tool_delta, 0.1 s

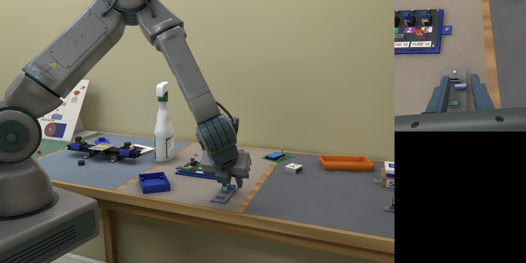R 86 354 914, 22 73 65, 95 0 -32, 30. Base. Camera 382, 0 23 97, 100 1 0

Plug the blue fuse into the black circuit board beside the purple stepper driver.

R500500500500500500470 B500500500
